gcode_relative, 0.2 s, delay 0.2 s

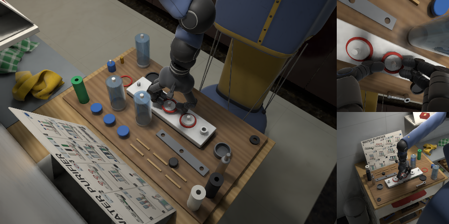R 625 -64 57, 3 -11 -99, 27 -95 12, 36, tips 0 -31 159, 15 30 160, -15 26 160. Camera 1069 231 760, -48 -32 -82, -60 80 4

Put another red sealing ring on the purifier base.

G91 G1 X0.8 Y-2.0 Z-0.2 A0.0 B0.0 C0.0 S36.2
